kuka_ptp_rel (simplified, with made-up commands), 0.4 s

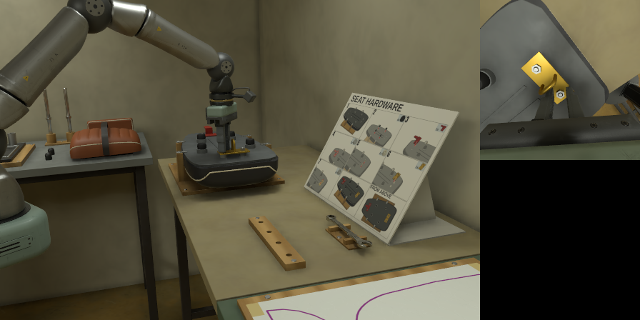R joints 4 41 -13 79 10 61 49, 632 -128 130, -1 0 -100, -92 -38 1, 20. Torso joints 508. Base. Camera -273 -1050 418, 70 67 -25, 68 -73 -4

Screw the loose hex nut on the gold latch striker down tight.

PTP_REL {A1 4.04, A2 -0.91, A3 6.59, A4 0.03, A5 -5.23, A6 -0.23, A7 -25.68}
